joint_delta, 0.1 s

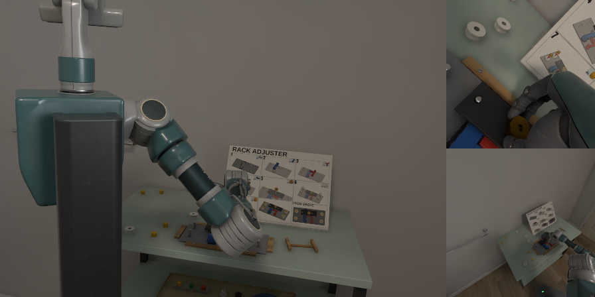R joints -42 26 49 114 45 -59 2, 246 -521 905, 0 1 -100, 88 -48 -1, 20, tips 16 25 124, 25 57 125, 7 61 125, -10 42 56, -22 42 51. Torso joints 814. Base. Camera -828 109 1478, 85 -47 -23, -47 -88 7

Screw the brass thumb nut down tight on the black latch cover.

R609420477552227371754485t501520495i497490496m499491496r500500500l500500500 B500500500
